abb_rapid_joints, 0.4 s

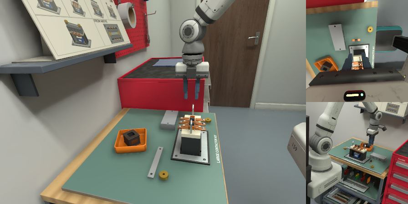R joints 17 18 117 1 45 -110, 487 -125 964, 0 1 -100, -100 -5 0, 28. Torso joints 483. Base. Camera 429 458 1199, 31 -86 -40, -95 -31 -7
MoveAbsJ [16.6,17.8,117.4,0.7,45.0,-110.2], vmax, fine, tool0;
g_MoveTo 27.7;
Set_torso [483.2];
Set_base [0.0,0.0,0.0];

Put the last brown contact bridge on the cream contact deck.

MoveAbsJ [19.1,28.8,119.3,0.6,31.6,-112.2], vmax, fine, tool0;
Set_base [-0.1,0.0,0.0];
